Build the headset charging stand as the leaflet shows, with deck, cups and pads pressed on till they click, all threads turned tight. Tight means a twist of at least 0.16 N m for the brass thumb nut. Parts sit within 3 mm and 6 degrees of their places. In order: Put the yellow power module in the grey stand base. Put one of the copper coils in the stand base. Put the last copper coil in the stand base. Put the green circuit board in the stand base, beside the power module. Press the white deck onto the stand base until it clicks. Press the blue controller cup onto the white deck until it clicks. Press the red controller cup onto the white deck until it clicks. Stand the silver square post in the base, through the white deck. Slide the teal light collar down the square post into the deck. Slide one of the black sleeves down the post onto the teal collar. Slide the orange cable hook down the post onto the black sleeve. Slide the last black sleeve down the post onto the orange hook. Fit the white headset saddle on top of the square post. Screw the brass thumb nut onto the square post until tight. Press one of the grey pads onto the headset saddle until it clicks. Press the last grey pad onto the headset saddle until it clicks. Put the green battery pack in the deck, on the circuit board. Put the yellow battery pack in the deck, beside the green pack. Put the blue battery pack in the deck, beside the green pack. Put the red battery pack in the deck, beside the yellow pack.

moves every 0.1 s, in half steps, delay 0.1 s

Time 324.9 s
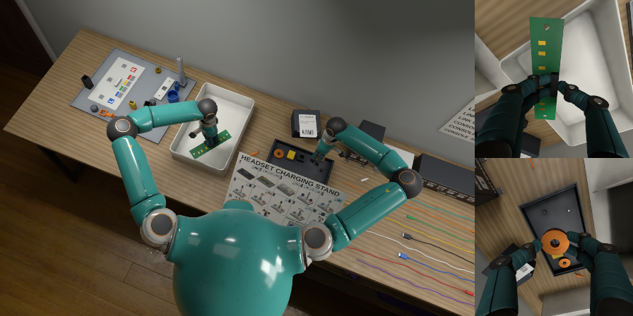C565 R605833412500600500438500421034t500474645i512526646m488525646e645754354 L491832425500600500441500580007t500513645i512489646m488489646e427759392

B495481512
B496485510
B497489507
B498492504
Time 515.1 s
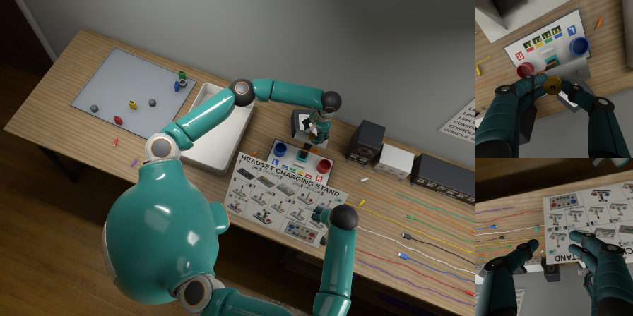C565 R593789332513597523412500548047t500467646i512531646m488531646e561734249 L592813426497600498448500586020t500519645i512482646m488481646e520759433

L502500501496614499500
L502500501497614497500
L503500499497614497500
L501500498496616499500
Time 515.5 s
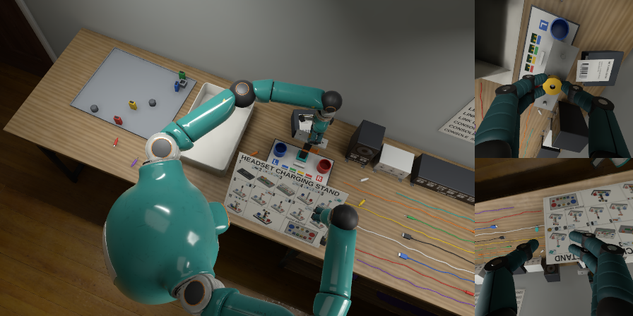C565 R593789332513597523412500548047t500467646i512531646m488531646e561734249 L592813426498600498530503595020t500519645i512482647m488481646e520760433

L501500498496616499500
L501500498496614499500
L501500498498614499500
L501500498497614497500
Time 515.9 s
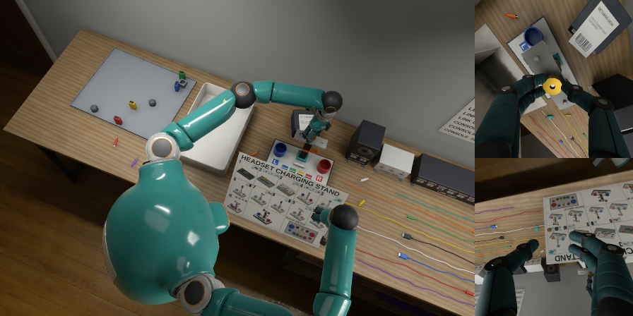C565 R593789332513597523412500548047t500467646i512531646m488531646e561734249 L593813425497600498592503540020t500519645i512482647m488481647e521761433

L501500498496614499500
L500500500496614499500
L499500497496614499500
L499500497496614499500
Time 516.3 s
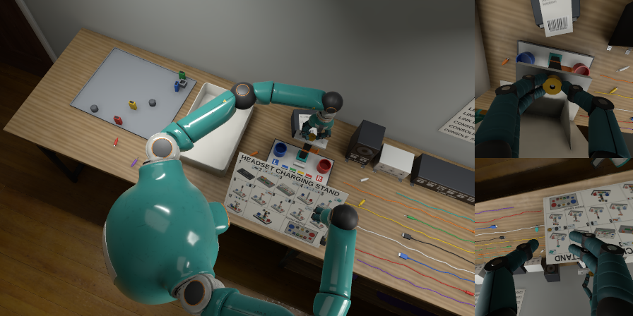C565 R593789332513597523412500548047t500467646i512531646m488531646e561734249 L593813425497600498591502458020t500519645i512482647m488481647e521762433

L499500497496614499500
L498502499496616499500e497496503
L498502499496616499500
L498500499496614499500
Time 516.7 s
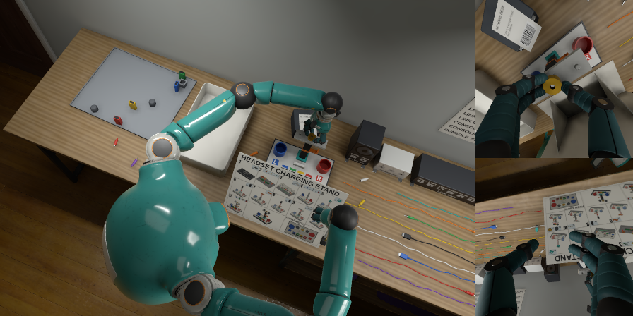C565 R593789332513597523412500548047t500467646i512531646m488531646e561734249 L592814425497600498528499404020t500519645i512482646m488481647e521762433

L498500499496614499500m500512495
L497502501496614499500
L497500501496616499500
L497500501496614499500
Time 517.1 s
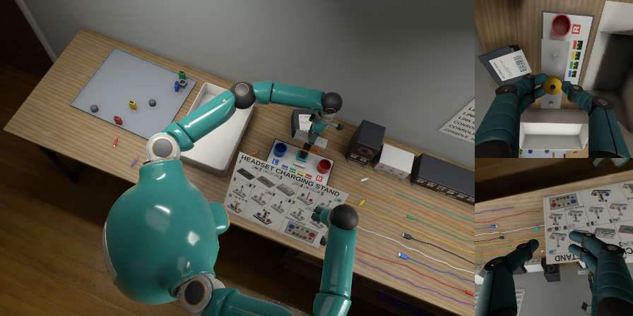C565 R593789332513597523412500548047t500467646i512531646m488531646e561734249 L592814425497600499446497416020t500519645i512483646m488481646e520763434

L497502501496614499500
L499502502496612499500
L499500502496606499500
L500500500498568499500
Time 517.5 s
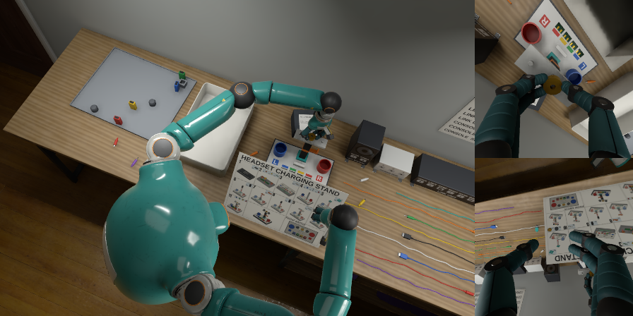C565 R593789332513597523412500548047t500467646i512531646m488531646e561734249 L592814425498600498402497482020t500519645i512483646m488481646e520764435

L500500500498526499500
hold
hold
Lt500490496i500508497m500508497
L500500500502498501500t500496499i500503499m500503499
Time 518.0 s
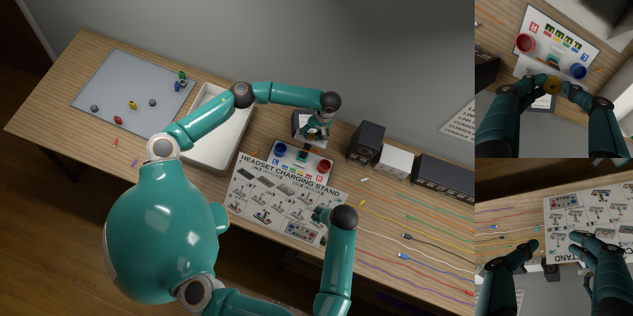C565 R593789332513597523412500548047t500467646i512531646m488531646e561734249 L592814425498600498400498494020t500519645i512483646m488481646e520764435

L500500500502496501500t500501500i500499500m500499500
L500500500500488500500t500502500i500498500m500498500
L500502500501450503500t500503500i500497500m500497500
L500502500501410503500i500497500
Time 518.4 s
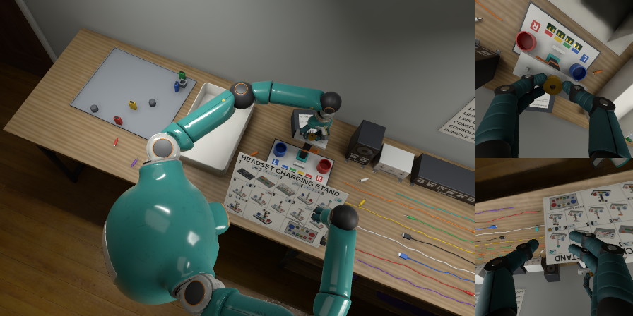C565 R593789332513597523412500548047t500467646i512531646m488531646e561734249 L592814425497600498403497477026t500522645i512480646m488479646e520764434

L501500498504390501500t500502500m500498500
L501500498504386501500t500501500i500497500m500499500
L501500498504386501500
L503500499504386501500
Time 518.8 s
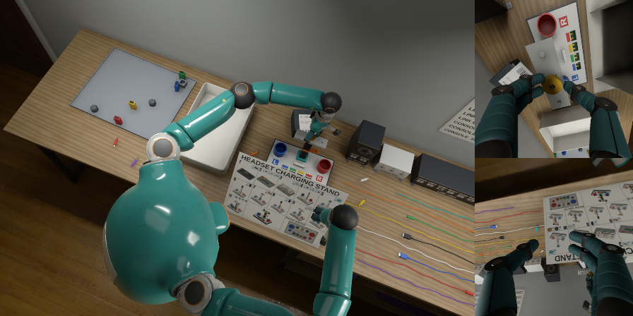C565 R593789332513597523412500548047t500467646i512531646m488531646e561734249 L592814425497600498451497413030t500524645i512477647m488477646e520764434

L503498499504386501500
L503500499504386501500t500501500
L502500501504386501500e499490496
L502500501504386501500m500499500
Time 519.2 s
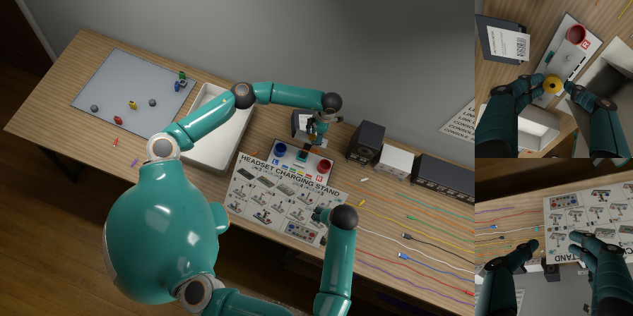C565 R593789332513597523412500548047t500467646i512531646m488531646e561734249 L592814425497600499533500406031t500525645i512476647m488477646e521763433

L502498501504386501500
L500502500502388501500
L501500503502386501500
L501500504504386501500
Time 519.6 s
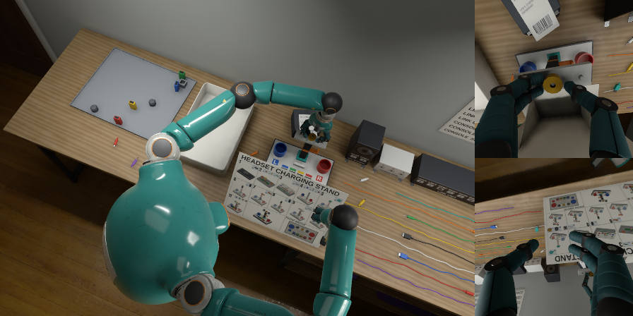C565 R593789332513597523412500548047t500467646i512531646m488531646e561734249 L593814425498600498593501462031t500525645i512476647m488476646e520762433

L499500502503386503500
L499500502503386503500
L499500502504386501500
L499500502504388501500
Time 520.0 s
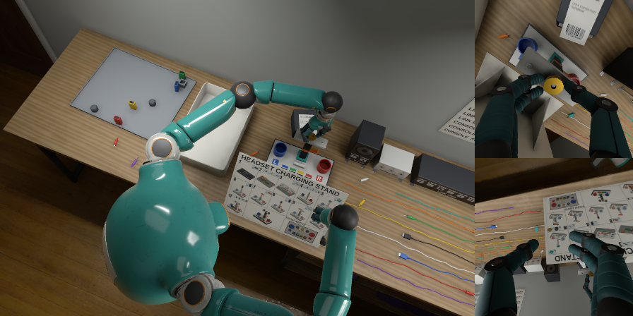C565 R593789332513597523412500548047t500467646i512531646m488531646e561734249 L593814425497600498590503544031t500525645i512476647m488476646e520761433

L499500502504386501500
L499500502504386501500
L498498499504386501500
L498498499504386501500e498488499
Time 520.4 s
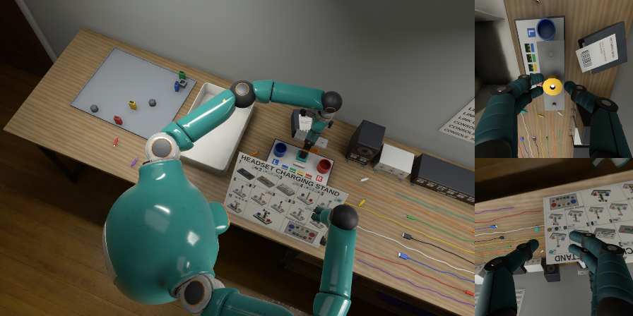C565 R593789332513597523412500548047t500467646i512531646m488531646e561734249 L592814426497600499526502597031t500525645i512476647m488476646e520760433

L498500499502388501500
L498500499502388501500
L498500499503386503500
L500500500503392503500
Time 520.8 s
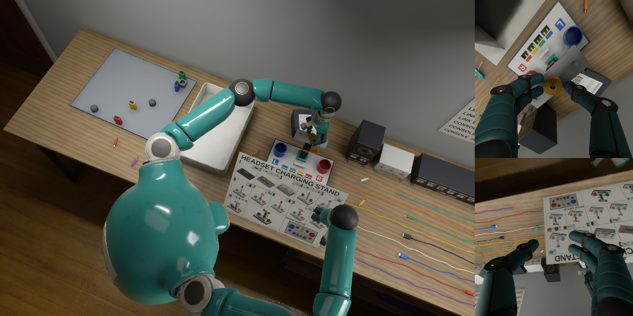C565 R593789332513597523412500548047t500467646i512531646m488531646e561734249 L592814426497600498445500583031t500525645i512476647m488476646e520758433

L500500500502434501500
L500500500500476500500
hold
hold
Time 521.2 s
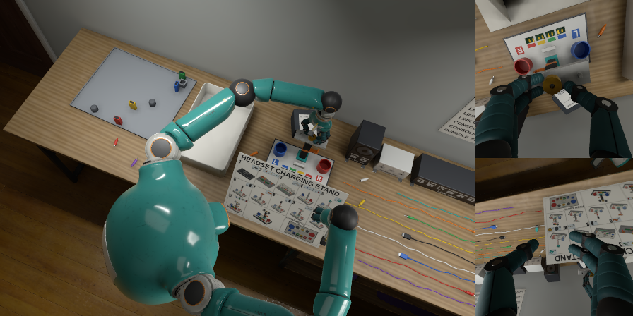C565 R593789332513597523412500548047t500467646i512531646m488531646e561734249 L592814426497600498423499563031t500525645i512476647m488476646e520758433

Lt500496500i500504500m500503500
Lt500495500i500505500m500504500
Li500505500
Lt500496500i500504500m500504500
Lt500499500i500501500m500499501
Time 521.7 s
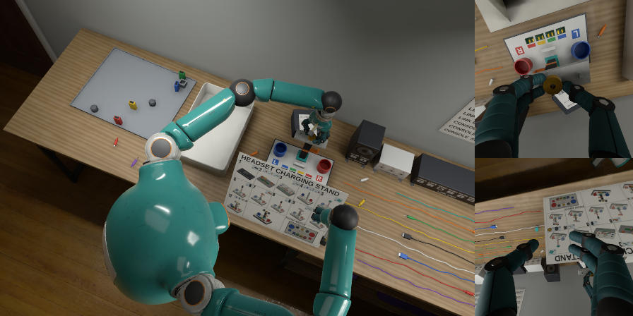C565 R593789332513597523412500548047t500467646i512531646m488531646e561734249 L592814426497600498423499564023t500520646i512480647m488479647e520758433

Lt500494498i500505498m500503499
Lt500489496i500509497m500508498
Lt500485494i500512496m500511496
L500500500500508500500
L500500500498546499500i500512496m500511496
L500500500496588499500t500490497i500508498m500507498
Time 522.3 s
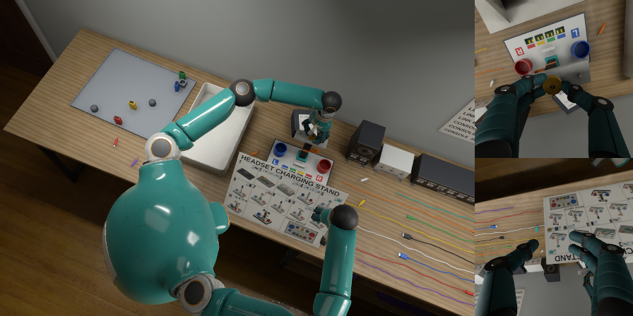C565 R593789332513597523412500548047t500467646i512531646m488531646e561734249 L592814426497600498433499574020t500519645i512481646m488481646e520758433

L500500500497610497500
L500500500497614497500
L502500501498616499500i500509497m500508498
L502500501498614499500t500488495i500511496m500509497
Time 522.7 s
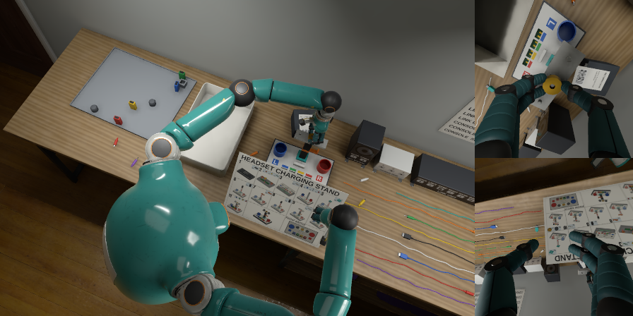C565 R593789332513597523412500548047t500467646i512531646m488531646e561734249 L592814426497600498509502600021t500519645i512481647m488480646e520760433

L503500499496614499500t500487495i500512496m500511497
L501500498496614499500m500511496
L501500498496614499500t500487495
L501500498496616499500t500491497i500509497m500508497
